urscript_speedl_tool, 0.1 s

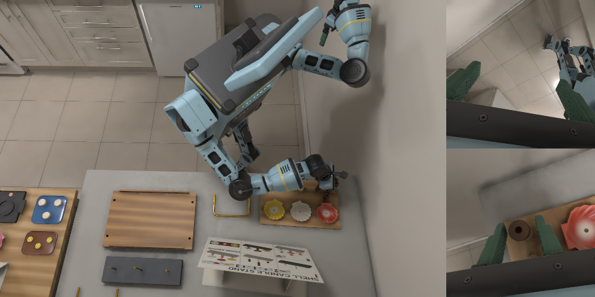R 464 1289 472, 59 80 -9, -15 0 -99, 42. L 454 1004 1061, -1 100 1, -73 0 -68, 110. Base. Camera 1378, -2 89 45, 100 2 0

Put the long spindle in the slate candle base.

speedl(in_tool([0.000, 0.000, 0.000, 0.00, 0.00, 0.00]), a=5) # right
rq_move(172) # right
speedl(in_tool([0.000, 0.000, 0.000, 0.00, 0.00, 0.00]), a=5) # left
rq_move(0) # left
set_base([0.000, 0.000, 0.00])
